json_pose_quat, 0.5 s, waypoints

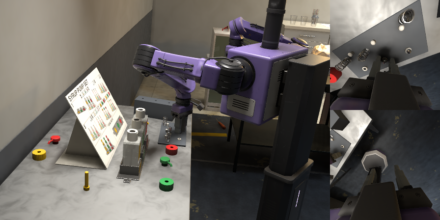R 339 -269 263, 0 0 -100, -2 -100 0, 52. L 384 46 26, 0 0 -100, -2 -100 0, 26. Base. Camera -546 1337 705, 58 -73 -35, -76 -64 8
{"right": {"position": [0.339, -0.269, 0.263], "rotation": [0.000, 1.000, -0.008, -0.001], "gripper": 0.052}, "left": {"position": [0.384, 0.046, 0.026], "rotation": [0.000, 1.000, -0.009, 0.000], "gripper": 0.026}, "base": [0.000, 0.000, 0.000]}

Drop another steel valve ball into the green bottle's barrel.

{"left": {"position": [0.383, 0.050, 0.053], "gripper": 0.000}}
